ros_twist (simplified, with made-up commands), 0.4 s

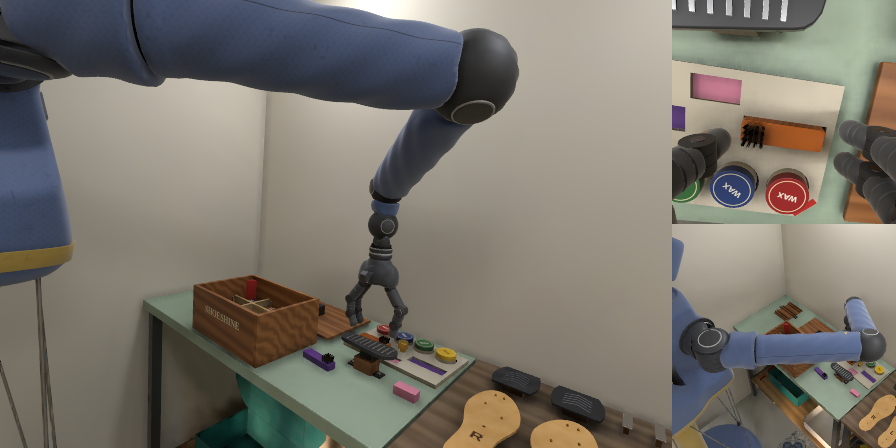R 763 -375 64, 0 0 -100, 5 100 0, 91, tips 0 -57 177, 15 56 178, -15 56 178. Base. Camera -38 -796 421, 81 57 -11, 58 -81 7

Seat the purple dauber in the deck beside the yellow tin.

twist: {linear: {x: -0.132, y: 0.042, z: 0.079}, angular: {x: 0.01, y: 0.02, z: 1.19}}
gripper: {position: 0.067}
thumb: {thumb_x: 0.000, thumb_y: 0.030, thumb_z: 0.000}
index: {index_x: 0.000, index_y: -0.032, index_z: 0.000}
middle: {middle_x: 0.000, middle_y: -0.032, middle_z: 0.000}
cmd_vel: {linear: {x: 0.000, y: 0.000}, angular: {z: 0.000}}
